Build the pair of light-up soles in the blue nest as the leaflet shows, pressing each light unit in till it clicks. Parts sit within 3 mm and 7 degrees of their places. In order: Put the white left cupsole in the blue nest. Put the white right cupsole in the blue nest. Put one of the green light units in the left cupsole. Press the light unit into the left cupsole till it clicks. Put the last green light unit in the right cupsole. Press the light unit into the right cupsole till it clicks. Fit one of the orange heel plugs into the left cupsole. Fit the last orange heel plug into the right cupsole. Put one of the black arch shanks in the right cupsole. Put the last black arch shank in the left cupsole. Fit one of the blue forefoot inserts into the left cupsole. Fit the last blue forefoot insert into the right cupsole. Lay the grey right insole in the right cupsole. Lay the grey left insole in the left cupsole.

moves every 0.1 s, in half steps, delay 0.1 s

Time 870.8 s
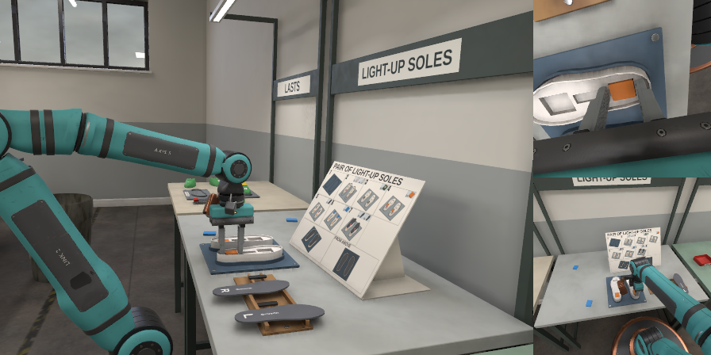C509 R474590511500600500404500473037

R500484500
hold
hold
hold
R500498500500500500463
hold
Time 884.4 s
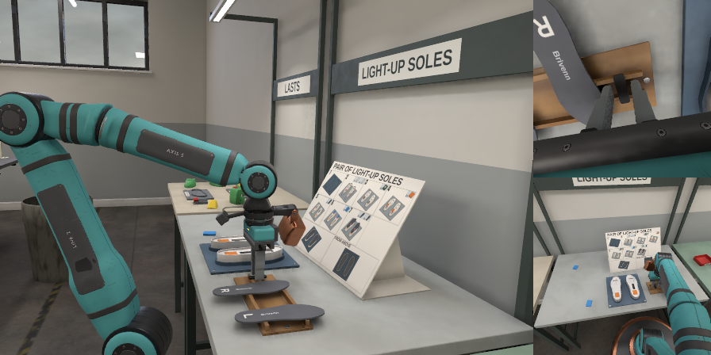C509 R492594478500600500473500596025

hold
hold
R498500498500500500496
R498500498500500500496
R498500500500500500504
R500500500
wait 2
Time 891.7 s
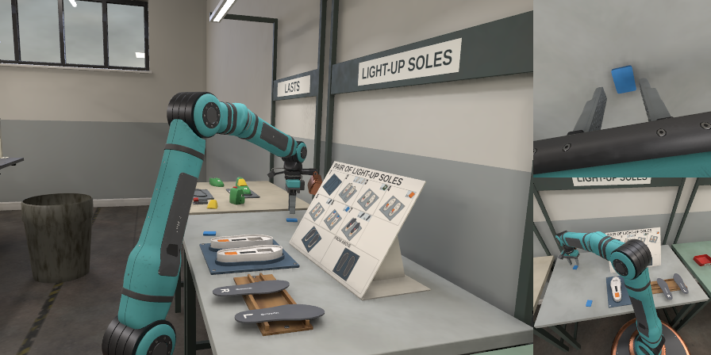C509 R523592633500600500498500600046

hold
hold
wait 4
R502496496
hold
hold
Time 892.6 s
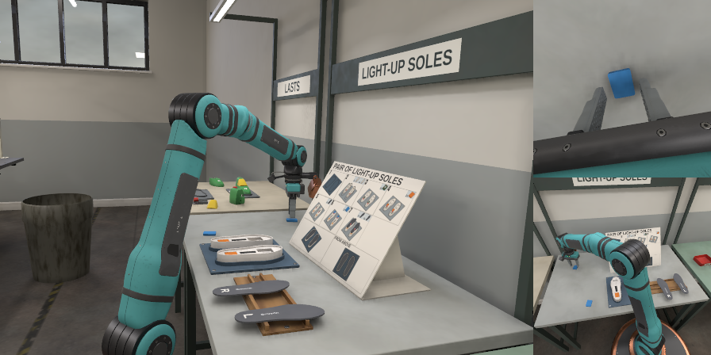C509 R523593633500600500498500600046

hold
R498508498
R498518498
R498522498
R500518498
R500510498
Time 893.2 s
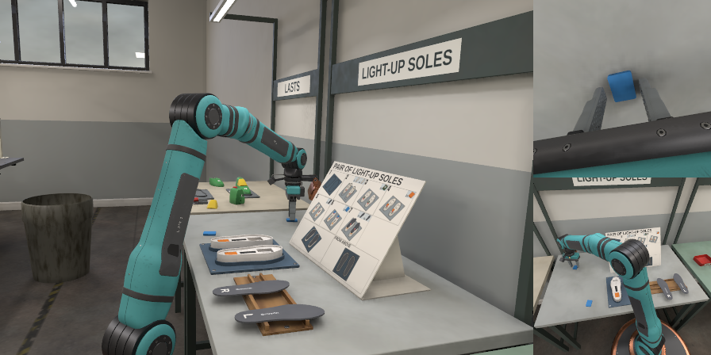C509 R523597633500600500498500600046

hold
hold
R500498498500500500482
hold
hold
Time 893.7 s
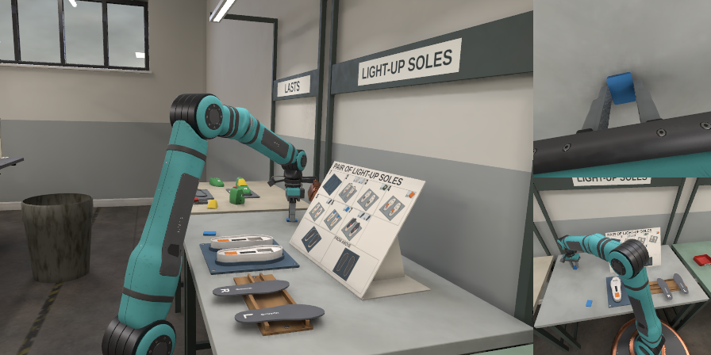C509 R523598633500600500498500600031

R500498498500500500494
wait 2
R500480498
R498460496
R498428492502498500500
R492408480502496500500
R481408450500492500500
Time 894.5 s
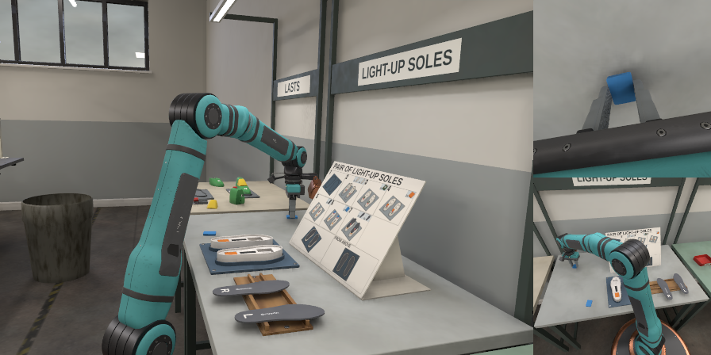C509 R523591632500600500497500600031

R467424414500490500500
R457452387500490500500
R450474371500490500500
R448490367500490500500
R448496367498490500500
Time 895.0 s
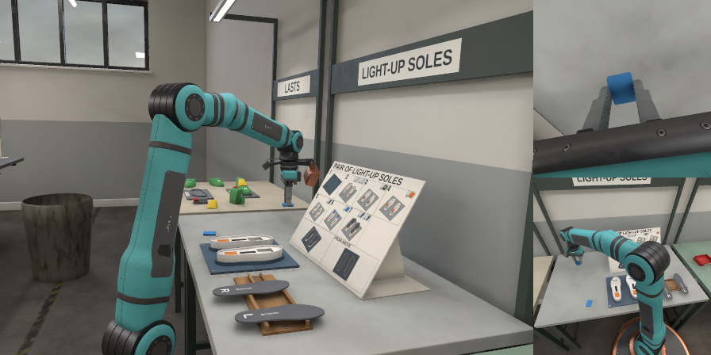C509 R515579613500600501490499600031

R448498367498490500500
R448498367498490500500
R446498367500490500500
R446496367500490500500
R446496367500490500500
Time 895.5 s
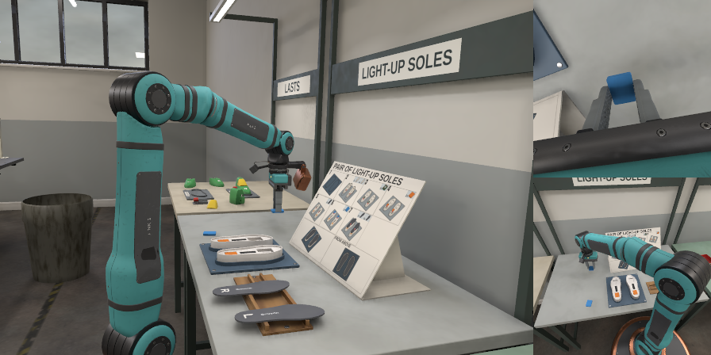C509 R505579586500600500483500599031

R448498367498490500500
R448500367498490500500
R448502371498490500500
R452508381500490500500
R459514397500492500500
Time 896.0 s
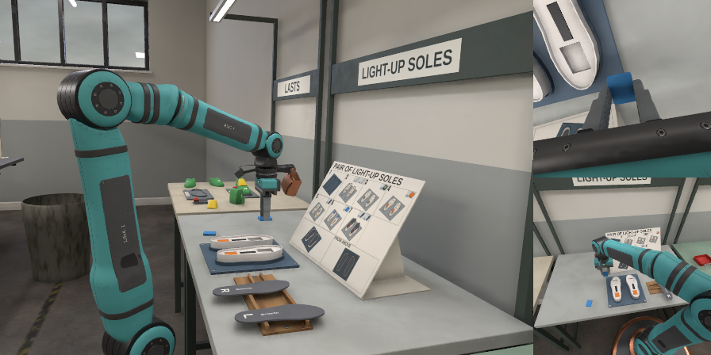C509 R494579558500600500476500597031

R469522424500494500500
R481524452
R490518476
hold
hold
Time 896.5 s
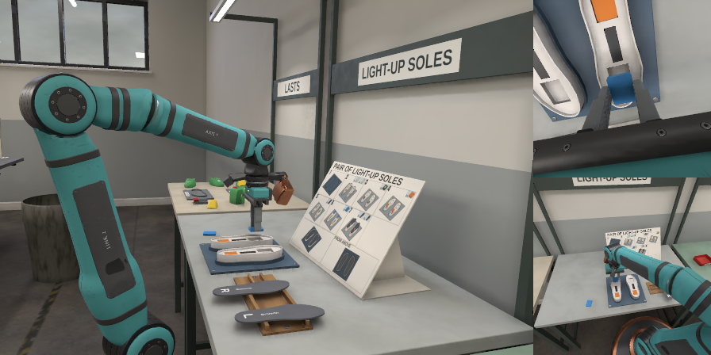C509 R489584545500600500473500596031

hold
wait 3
R498500500
hold
hold
hold
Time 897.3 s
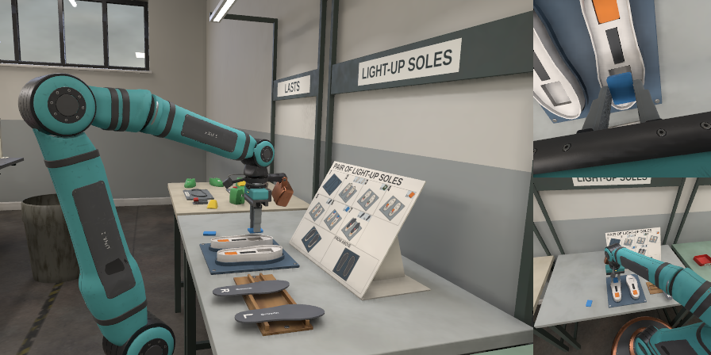C509 R489584545500600500473500596031

R498508500
R498520500
R498528500
R500530498
R500524498
R500518498
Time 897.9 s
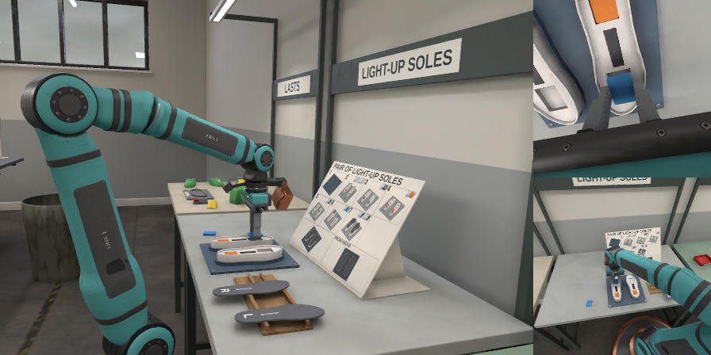C509 R489589545500600500473500596031

R498510500
hold
hold
R498500498500500500510
R498500498500500500506
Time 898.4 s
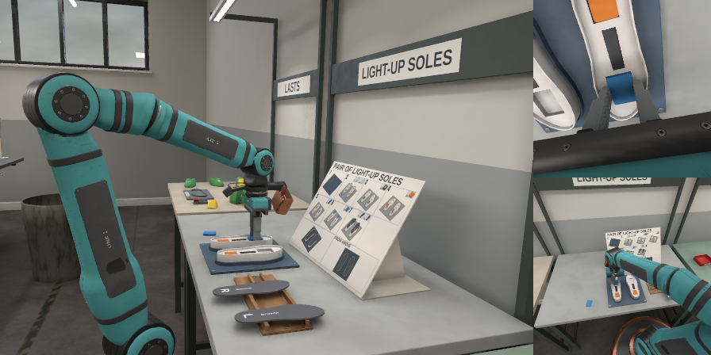C509 R489590545500600500473500596033

R498498498
R500490500
R500482500
hold
R498488498
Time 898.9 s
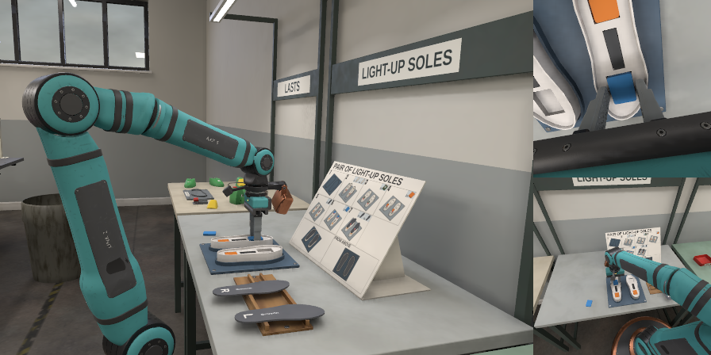C509 R489589545500600500473500596037

hold
R498496498500500500463
hold
hold
hold
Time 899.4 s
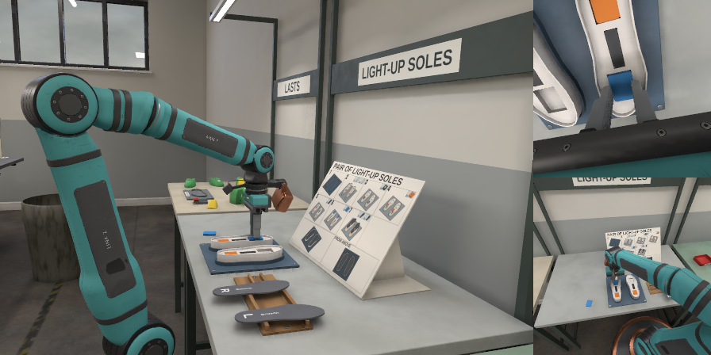C509 R489588545500600500473500596005

R500500500
R500506500
R498512500
R498516498
R498518498
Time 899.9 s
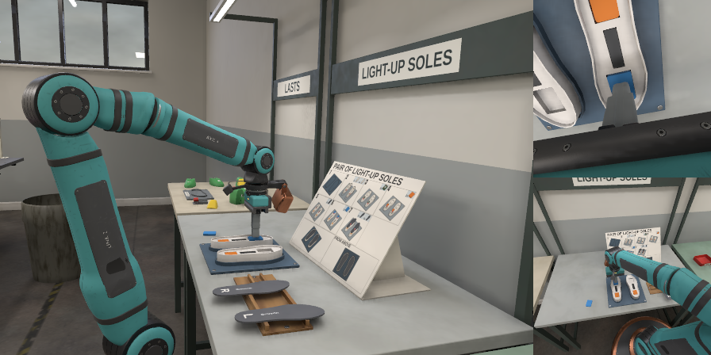C509 R489590545500600500473500596000

R498520498
R498524498
R498526498
R498526498
hold
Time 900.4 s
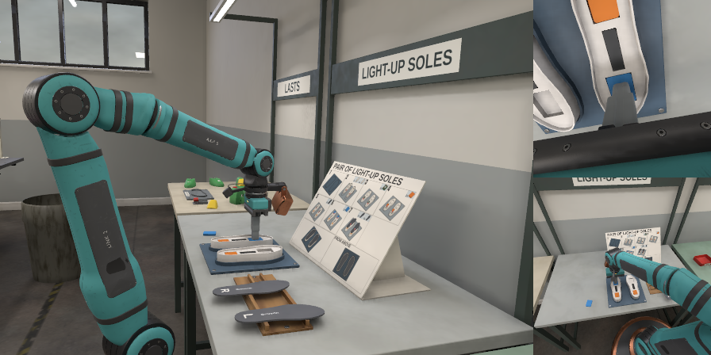C509 R489591545500600501473500596000

R498526498
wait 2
R498510498
R498496498
R498480498
R496462500
R484442512
R466434528500502500500
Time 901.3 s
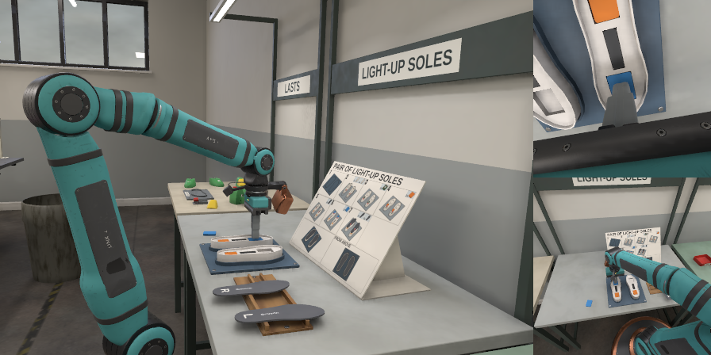C509 R489588545500600500473500596000

R441444553500506500500
R421462571500512500540
R407482583500514500540
R401492589500516500538
R399498589500516502500
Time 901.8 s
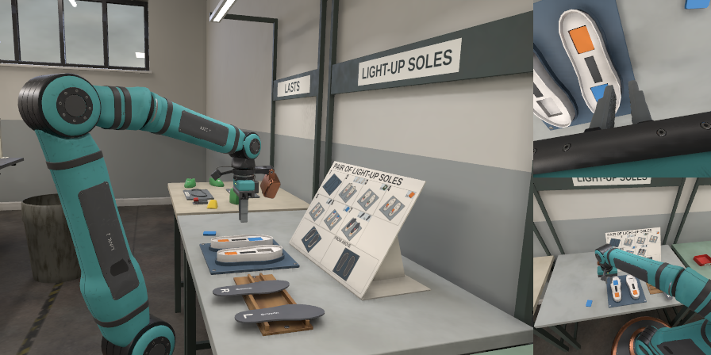C509 R475579558501600500479500598041

R399504589502516502500
R401518587502516502500
R407534581502516502500
R425554567500516502500
R445566547500514502500
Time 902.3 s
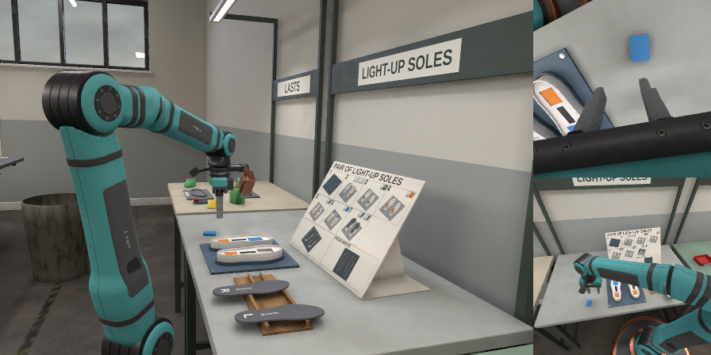C509 R455582576501600500490500599046

R466564526
R482550512
R494528504
hold
R500502498
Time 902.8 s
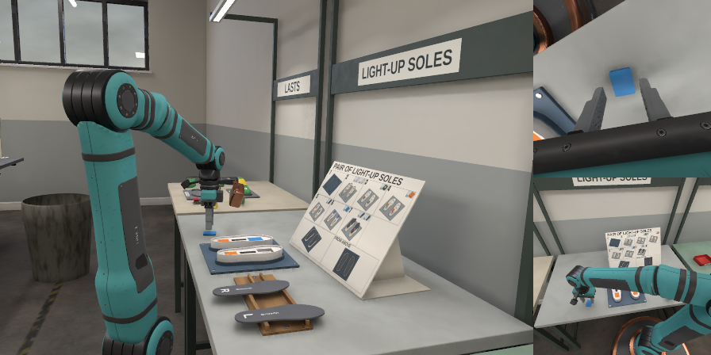C509 R450593581500600499495501600046

hold
hold
hold
R500508500
R500518500
R500524500
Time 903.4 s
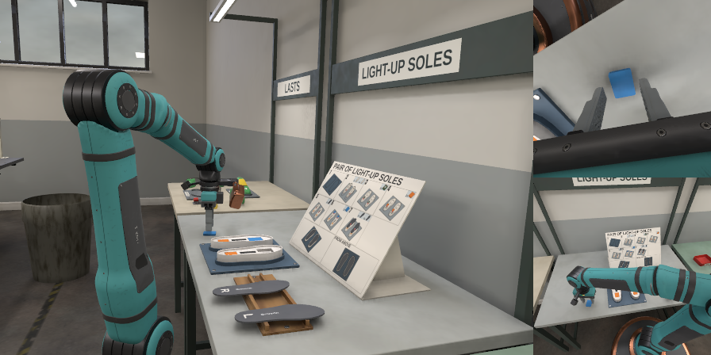C509 R450594581500600500495500600046

R498520500
R498512498
hold
hold
hold
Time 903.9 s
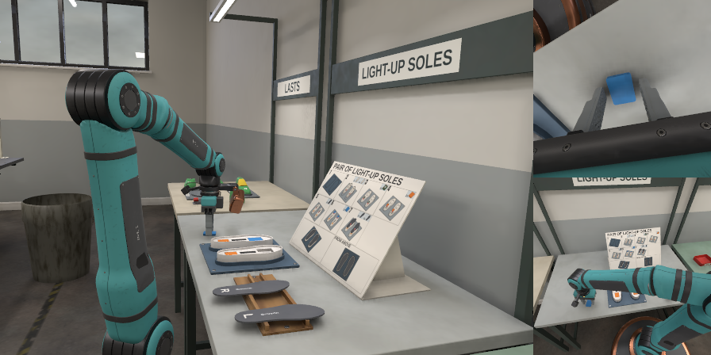C509 R450598581500600500495500600046

R500498498502500500481
hold
hold
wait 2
R498498500500500500495
hold
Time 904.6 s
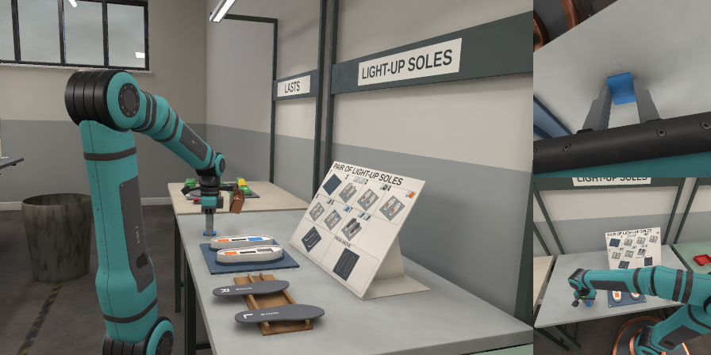C509 R450598581500600500495500600031

hold
R500498498
hold
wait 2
R498482498
R500462498
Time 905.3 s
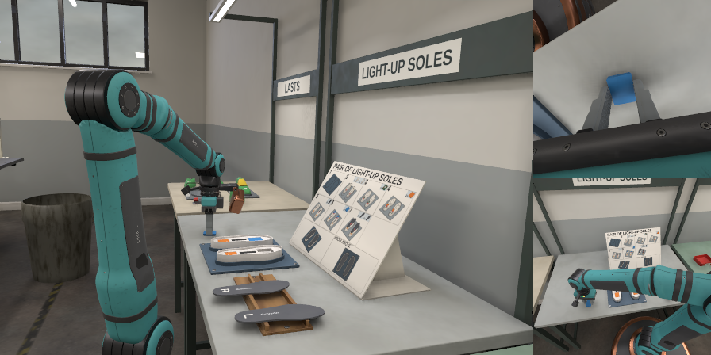C509 R450597581500600500495500600031

R502432494
R508414486500496500500
R526412462500494500500
R547426433500490500500
R567450409500490498500
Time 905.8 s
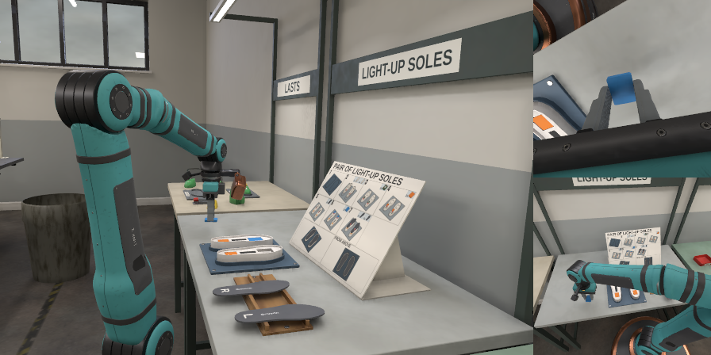C509 R453582576499600501492499600031

R577472395500490498500
R581488389498490498500
R581496389498488498500
R581500389498488498500
R581500387498488498500
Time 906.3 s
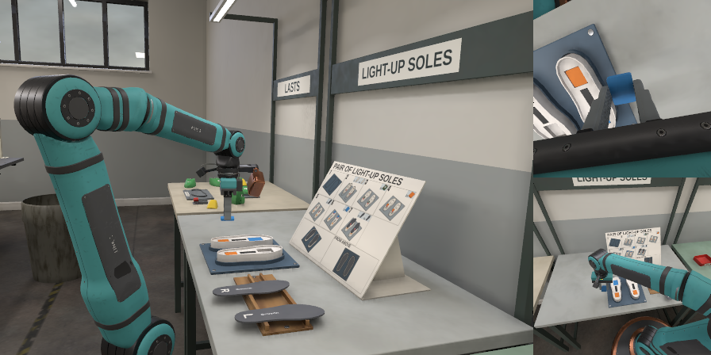C509 R470579555499600501484499599031

R583500387498490498500
R583500387498490498500
R583502387498490498500
R579506389498488498500
R573512399498490498500
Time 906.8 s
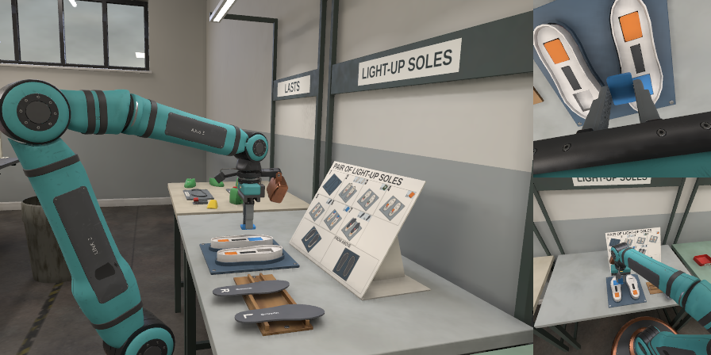C509 R487579532499600501477499597031

R563518413498490498500
R547524437
R529526460
R514520478
hold
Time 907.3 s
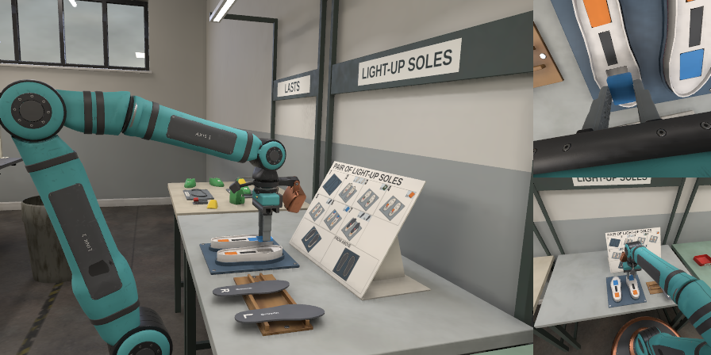C509 R496583519500600500472500596031

hold
hold
hold
R498510500
R498520500
R498530500
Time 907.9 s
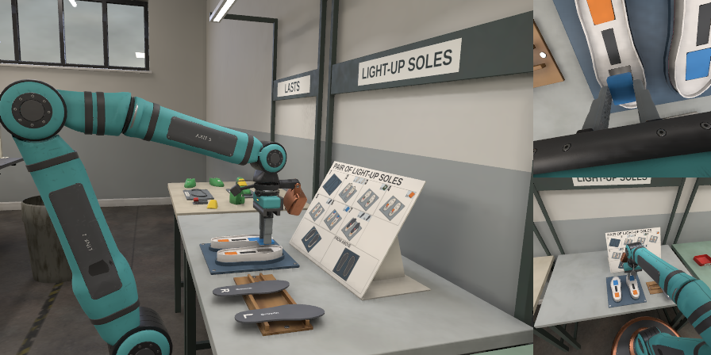C509 R497585519500600500472500596031

R498530500
R500524500
R500518498
hold
hold
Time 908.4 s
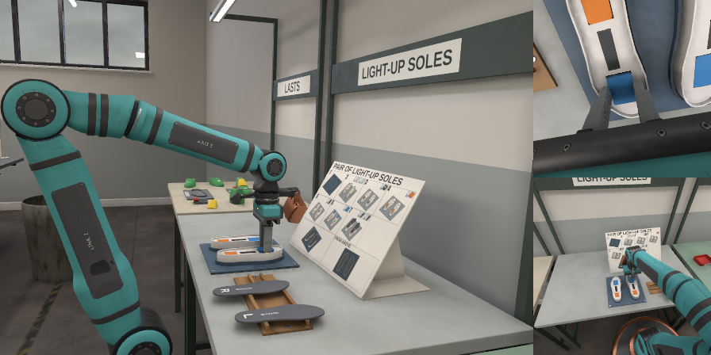C509 R497590519500600500472500596031

hold
R498500500500500500510
R498500500500500500506
hold
hold
R498496498
